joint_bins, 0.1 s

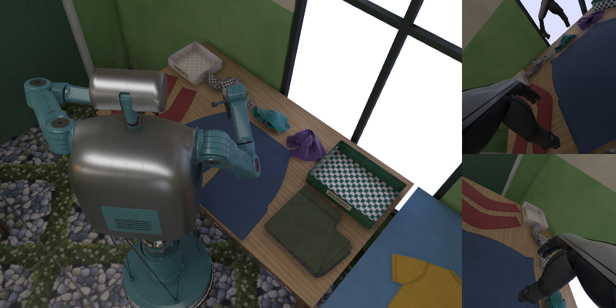R joints 22 22 -4 120 26 -95 6, 476 -256 196, 0 0 -100, 98 20 0, 81, tips 15 -1 125, 21 94 125, 4 96 125. L joints 79 43 -97 131 36 -67 65, 388 77 184, 0 0 -100, -83 55 0, 83, tips 16 1 125, 21 -97 126, 4 -97 125. Torso joints 362. Base. Camera -716 -322 1538, 58 2 -82, 7 -100 3

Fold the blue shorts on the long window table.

130 129 127 121 131 133 123 169 128 128 128 128 128 128 128 126 128 128 130 126 126 131 138 116 208 128 127 128 128 130 128 128 129 128 128 128 128 128
